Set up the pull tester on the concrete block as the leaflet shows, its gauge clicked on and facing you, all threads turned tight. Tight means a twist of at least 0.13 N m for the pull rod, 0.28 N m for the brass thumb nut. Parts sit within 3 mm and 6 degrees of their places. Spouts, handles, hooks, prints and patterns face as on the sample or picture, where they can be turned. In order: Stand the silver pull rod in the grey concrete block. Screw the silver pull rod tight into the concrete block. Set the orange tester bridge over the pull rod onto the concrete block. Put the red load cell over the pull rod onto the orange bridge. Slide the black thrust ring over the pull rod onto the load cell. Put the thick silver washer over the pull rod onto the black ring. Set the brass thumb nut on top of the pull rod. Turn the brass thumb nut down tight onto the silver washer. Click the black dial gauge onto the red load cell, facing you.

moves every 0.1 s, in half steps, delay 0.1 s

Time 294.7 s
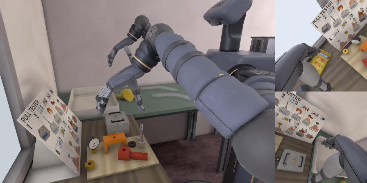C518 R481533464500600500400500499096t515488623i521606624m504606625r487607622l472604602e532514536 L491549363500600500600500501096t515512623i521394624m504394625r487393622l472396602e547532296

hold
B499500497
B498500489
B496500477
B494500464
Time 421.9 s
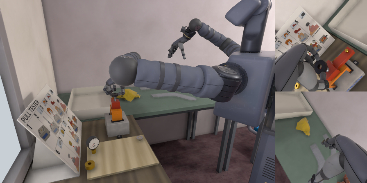C518 R566532534500600500429500571096t515488623i521606624m504606625r487607622l472604602e653514547 L471574458500600500600500501020t517477607i517430608m506455563r490457556l478458551e492524377

hold
hold
L500500500
L500502500
L500504500
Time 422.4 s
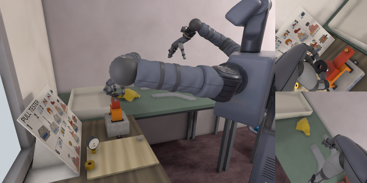C518 R566532534500600500429500571096t515488623i521606624m504606625r487607622l472604602e653514547 L471575458500600500600500501020t517477607i517430608m506455563r490457556l478458551e492524377

L500504500
L501504498e501494498
L501508498
L500508500
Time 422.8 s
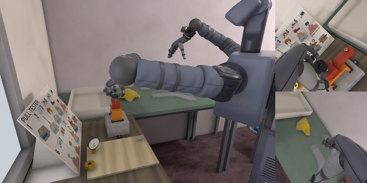C518 R566532534500600500429500571096t515488623i521606624m504606625r487607622l472604602e653514548 L471576458500600500600500501020t517477607i517430608m506455563r490457556l478458551e492523377

L500506500
hold
hold
hold
L502510501
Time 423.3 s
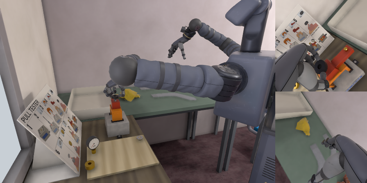C518 R566532534500600500429500571096t515488623i521606624m504606625r487607622l472604602e653514548 L471577458500600500600500501020t517477607i517430608m506455563r490457556l478458551e492524377

L500520500
L500522500
L500518500
L500510500
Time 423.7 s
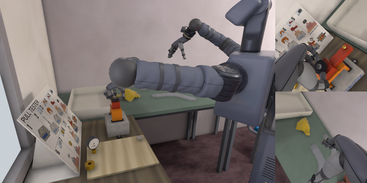C518 R566532534500600500429500571096t515488623i521606624m504606625r487607622l472604602e653514548 L471581458500600500600500501020t517477607i517430608m506455563r490457556l478458551e492525378

hold
hold
Lt500498499i500503499
Lt500500501i500501500
Lt500502500i500499500
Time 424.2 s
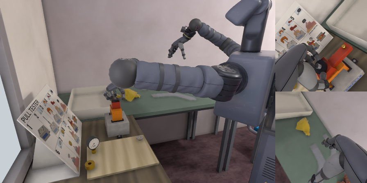C518 R566532534500600500429500571096t515488623i521606624m504606625r487607622l472604602e653514548 L471582458500600500600500501020t517477607i517430608m506455563r490457556l478458551e492526378

Lt500503500i500497500
Lt500503500
hold
Li500498500m500501504r500501502l500501501
Lt500499500m500500506r500502506l501502505
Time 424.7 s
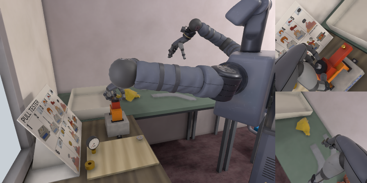C518 R566532534500600500429500571096t515488623i521606624m504606625r487607622l472604602e653514548 L471582458500600500600500501025t517481607i517427608m506455563r490457556l478458551e492526378

Lt499499499i499499500m500500506r500502504l500502504
Lm500500506r501503504l501502504
L502492501m500501505r501502504l501501504
L502480501m500500502
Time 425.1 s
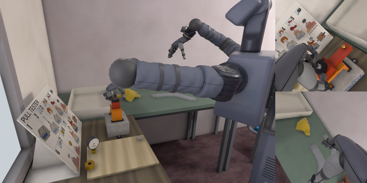C518 R566532534500600500429500571096t515488623i521606624m504606625r487607622l472604602e653514548 L471581458500600500600500501024t516480606i516426608m506456570r490460561l478461555e492526378

L503464497m500500503r500500502
L507444492r499500502l500500502
L520454480
L540496462e506498466
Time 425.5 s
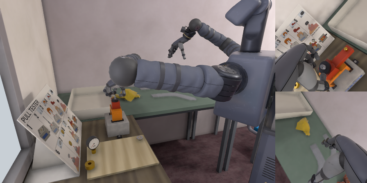C518 R566533534500600500429500571096t515488623i521606624m504606625r487607622l472604602e653514548 L472572457500600500600500501024t516480606i516426608m506456574r490461565l479461559e492523375

L553538451r500499501e507508460
L553564451
L549574454
L549578454
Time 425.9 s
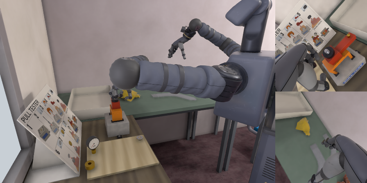C518 R566532534500600500429500571096t515488623i521606624m504606625r487607622l472604602e653514548 L482581447500600500600500501024t516480606i516426608m506456574r490460566l479461560e494527367

L549576454
L549576456
L547576456
L546574458e503524482
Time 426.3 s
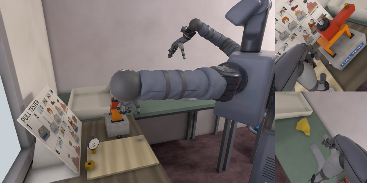C518 R566532534500600500429500571096t515488623i521606624m504606625r487607622l472604602e653514548 L493598438500600500600500501024t516480606i516426608m506456574r490460566l479461560e495534362

L542566462
L535558468
L527548474
L520540482
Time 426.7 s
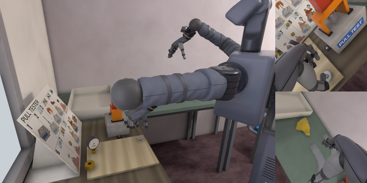C518 R566532534500600500429500571096t515488623i521606624m504606625r487607622l472604602e653514548 L501611430500600500600500501024t516480606i516426608m506456574r490460566l479461560e495539360

L511528489
hold
hold
hold
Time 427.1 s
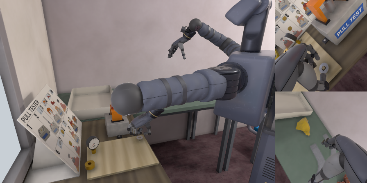C518 R566532534500600500429500571096t515488623i521606624m504606625r487607622l472604602e653514548 L503616428500600500600500501024t516480606i516426608m506456574r490460566l479461560e495541360

L500504500
L500510500
L500514500
L500514500
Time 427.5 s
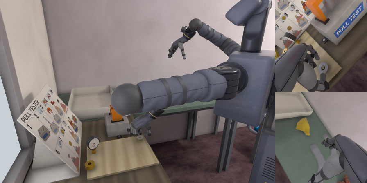C518 R566532534500600500429500571096t515488623i521606624m504606625r487607622l472604602e653514548 L503618428500600500600500501024t516480606i516426608m506456574r490460566l479461560e495541361

L500512500
L500508500
L500504500
hold
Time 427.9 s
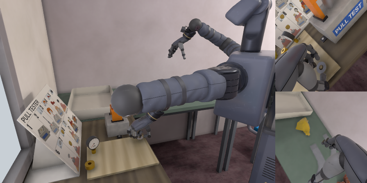C518 R566532534500600500429500571096t515488623i521606624m504606625r487607622l472604602e653514548 L503620428500600500600500501024t516480606i516426608m506456574r490460566l479461560e495542362

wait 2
Lt501496500i501505500
hold
Li501505500
Lt500497500i500505500
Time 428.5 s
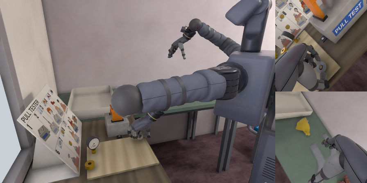C518 R566532534500600500429500571096t515488623i521606624m504606625r487607622l472604602e653514548 L503620428500600500600500501018t517477606i517430608m506456574r490460566l479461560e495542362

Lt500498500i500505500
Lt500498500i500505500
Lt500501500i500501500
Lt500499499i500502498m500500499r500500499l500500499
